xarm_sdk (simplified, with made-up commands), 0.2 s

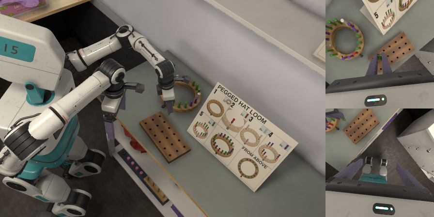R 372 -25 316, 0 0 -100, 0 -100 0, 128. L 546 211 153, 17 5 -98, 29 -96 0, 14. Base. Camera 590 -592 1178, -6 61 -79, 98 19 8
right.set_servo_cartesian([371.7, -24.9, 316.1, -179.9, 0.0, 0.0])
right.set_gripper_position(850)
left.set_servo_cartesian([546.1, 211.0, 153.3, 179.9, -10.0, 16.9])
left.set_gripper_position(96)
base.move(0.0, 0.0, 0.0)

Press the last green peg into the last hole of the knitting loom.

right.set_servo_cartesian([371.7, -24.9, 316.2, -180.0, 0.0, 0.0])
left.set_servo_cartesian([532.5, 260.9, 152.5, 179.8, -10.1, 24.8])
left.set_gripper_position(3)
base.move(-0.1, 0.0, 0.0)
